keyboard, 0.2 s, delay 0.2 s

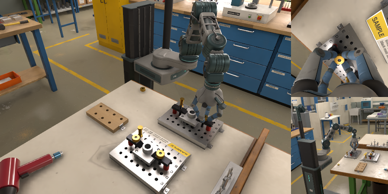R 262 612 680, 0 100 1, -85 0 53, 26, tips 0 -23 156, 22 0 156, 0 22 156, -23 0 156. Base. Camera 703, 0 60 80, 100 0 0

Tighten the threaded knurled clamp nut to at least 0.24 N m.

> r1 s1 z7 middle 0 1 0
